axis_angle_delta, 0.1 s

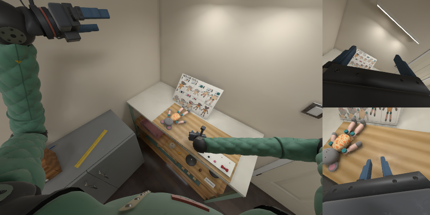R 599 -221 882, 78 -9 -62, -12 -99 0, 26. L 579 247 1558, 76 -64 -7, -58 -73 37, 110. Base. Camera 142 7 1618, 69 5 -72, 7 -100 0

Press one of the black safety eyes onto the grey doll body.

right position: -4.9 -2.0 -0.5; rotation: 0.00 0.01 1.00 6.0
left position: 0.0 0.0 0.0; rotation: 0.69 -0.69 0.22 0.1
base: 0.0 0.0 0.0
